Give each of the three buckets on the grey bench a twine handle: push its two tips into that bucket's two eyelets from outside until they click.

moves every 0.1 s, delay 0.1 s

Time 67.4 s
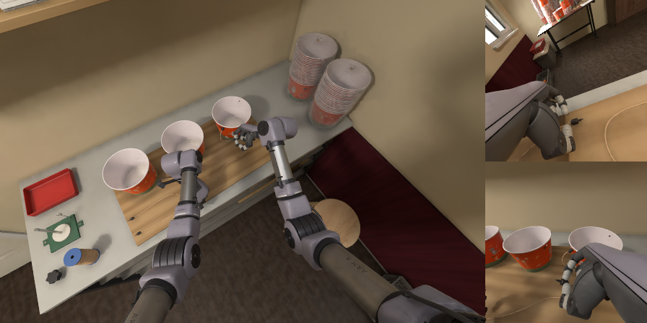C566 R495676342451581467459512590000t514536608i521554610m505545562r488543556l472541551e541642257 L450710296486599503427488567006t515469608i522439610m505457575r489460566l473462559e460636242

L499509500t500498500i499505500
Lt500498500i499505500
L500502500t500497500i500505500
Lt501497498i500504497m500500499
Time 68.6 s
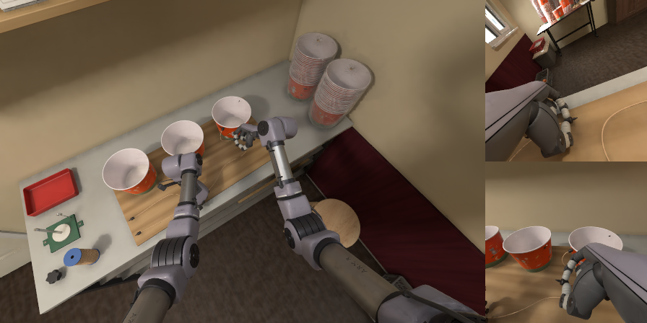C566 R495676342451581467459512590000t514536608i521554610m505545562r488543556l472540551e541642257 L450713295486599503426488567000t515464608i522445610m505457569r489460560l473462555e460636242

R505502504501503497500 L501481505498490504500m500500497r500499497l500499498
R508504508501505495500 L501483508497482508500
R512505510502507493500 L502483511496475510500
R513506512502508492500 L503482513495471512500i498522481m500499498r500499499l500499498
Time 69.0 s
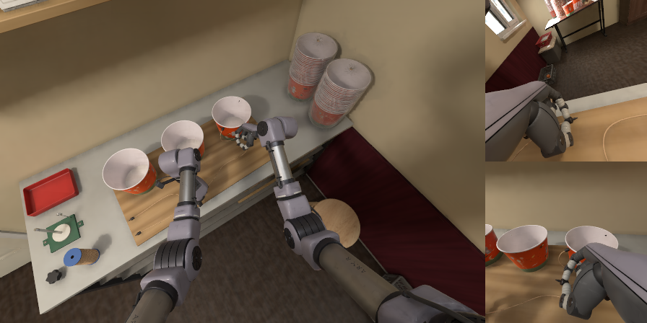C566 R497677344453583469463513592000t514536608i521554610m505545562r488543556l472541551e541642257 L450705296480598498419484556000t515464608i521446610m505456565r488459557l473461553e461636241

R514506512502509491500 L503481515494469513500
R514506512503508491500t508523486i498477479 L504481515494468513500
R513505510503508492500 L503481514495469512500
R512506508503508492500 L503481513495468512500
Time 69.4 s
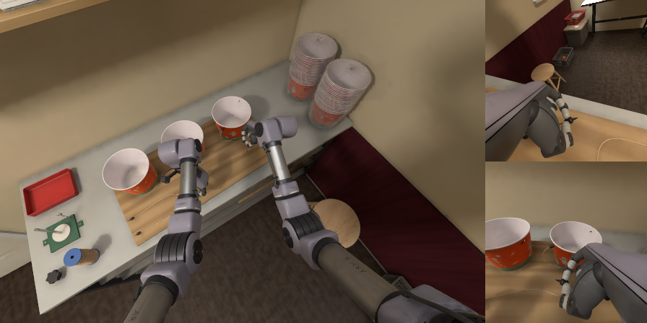C566 R503680349460589477476514596000t514536608i521554610m505545562r488543556l472540551e540641257 L451697302468592479406471519000t515464608i521446610m505455563r488458556l472460551e462633245

R512506507503508491500 L503480513496467511500
R512505507503508491500 L503480512497467509500
R512505506503508491500 L503479511497467508500
R513505505503508491500 L503479511497466508500
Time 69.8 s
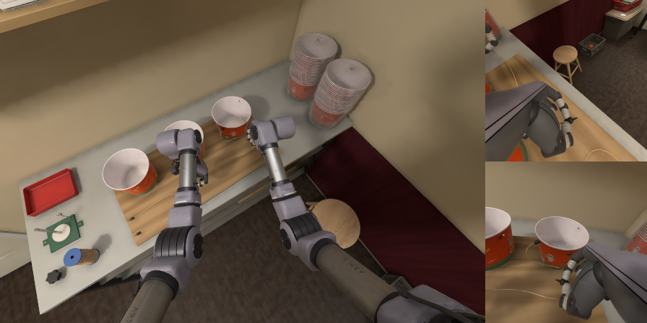C566 R508682353469594485488512599000t515536608i521554610m505545562r488543556l472541551e538641256 L452689306469585458412457478000t515464608i521446610m505455563r488458556l472460551e462630248

R512505505504507492500 L503481513497466508500
R511507505503506493500 L504482515498466507500
R509508505503506493500 L505484517498467507500
R507507505502506494500 L505487519498469508500
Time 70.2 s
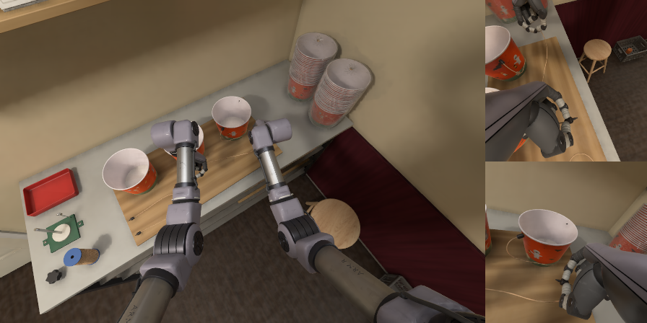C566 R514685355478597492499508600000t515536608i521554610m505545562r488543556l472541551e537641255 L454680311484581443437447443000t515464608i521446610m505455563r488458556l472460551e463628249

R505506504502504495500 L504491516498476507500
R504504503502503496500 L504494512499483505500
L503497506
L501499502500497501500
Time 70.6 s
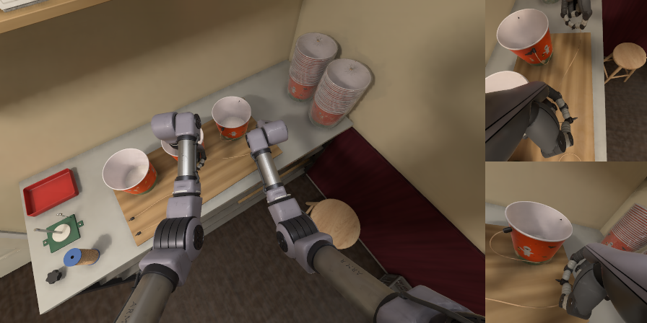C566 R516687357485599496506505600000t515536608i521554610m505545562r488543556l472541551e535641255 L456676317498578438466441427000t515464608i521446610m505455563r488458556l472460551e463624252

hold
L500500500
hold
B500502500
B498510500
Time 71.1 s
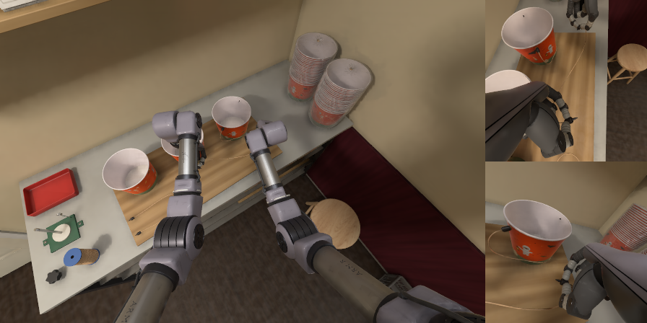C566 R516687357486599496507505600000t515536608i521554610m505545562r488543556l472541551e535641255 L457675318499578438469440426000t515464608i521446610m505455563r488458556l472460551e464624253

B496524500
B493539500
B491550500
B491552500
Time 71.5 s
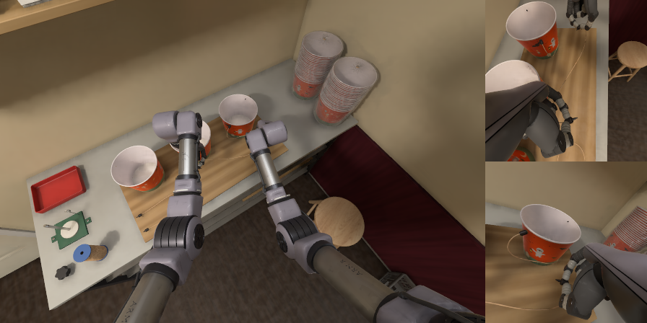C566 R513686360485599496507505600000t515536608i521554610m505545562r488543556l472541551e534640259 L453674321499578438469440426000t515464608i521446610m505455563r488458556l472460551e462622257

B492548499
B494536499
B497520500
Li498523480r500499499l500499500
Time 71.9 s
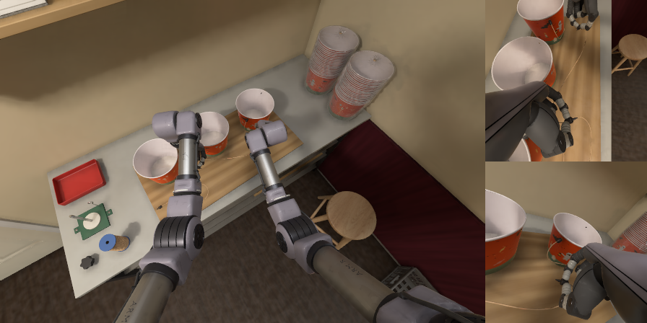C565 R514687361486599496507505600000t515536608i521554610m505545562r488543556l472541551e535640259 L454675322499578437469440426000t515464608i521446610m505455563r488458556l472460551e463623257

hold
hold
hold
hold
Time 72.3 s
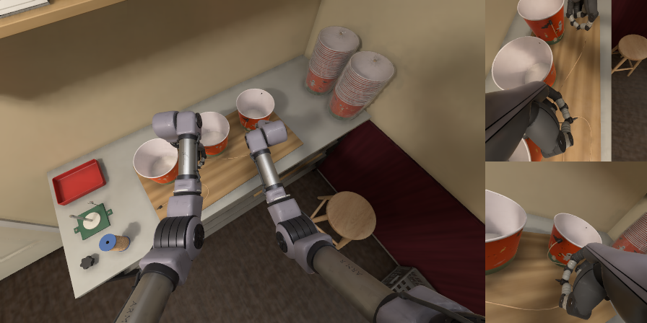C564 R519684364486599496508505600000t515536608i521554610m505545562r488543556l472541551e537638262 L459672325499578438468441426000t515464608i521446610m505455563r488457555l472459551e465621260

hold
hold
Rt509523486i499477478
hold
